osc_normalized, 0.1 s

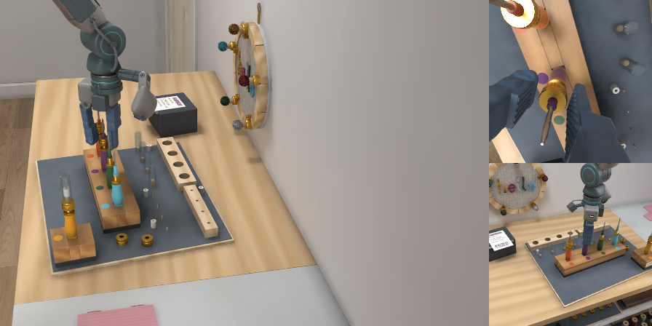R 473 274 132, 0 0 -100, 94 -34 0, 34. Base. Camera 625 -1000 822, 11 86 -51, 99 -10 4

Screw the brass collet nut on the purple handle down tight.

[0.003, 0.022, 0.001, -0.004, -0.012, 0.341, 0.25, 0.000, 0.000, 0.000]
